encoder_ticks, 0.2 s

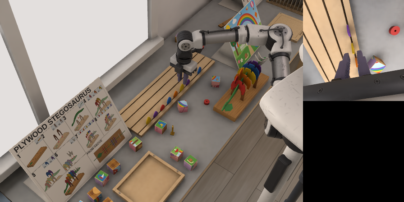R joints 49 105 -93 105 104 -84 129, 727 31 84, -1 0 -100, -96 -26 1, 18. Torso joints 530. Base. Camera -103 800 1232, 53 -38 -75, -59 -81 -1
2609,3242,991,3246,3230,1095,3521,18,530,0,0,2048

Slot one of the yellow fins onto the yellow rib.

2610,3230,982,3250,3216,1104,3523,18,529,0,0,2048
